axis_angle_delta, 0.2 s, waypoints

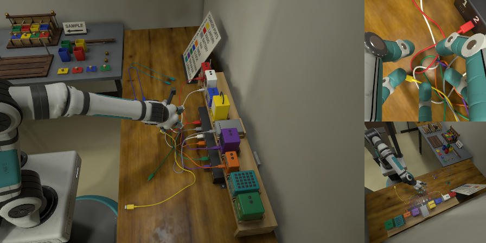R 557 306 117, 29 54 -79, 15 -84 -52, 52, tips 0 -34 146, 33 -11 146, 20 27 146, -20 28 146, -32 -11 147. Base. Camera 511 -348 906, 8 62 -78, 99 -12 1

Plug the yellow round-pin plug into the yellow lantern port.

position: -1.1 0.1 -0.4; rotation: -0.62 0.06 0.78 16.3; gripper: 5.2; thumb: 0.0 0.1 0.0; index: -0.1 0.0 0.0; middle: 0.0 -0.1 0.0; ring: 0.1 -0.1 0.0; little: 0.0 0.0 0.0
base: 0.0 0.0 0.0
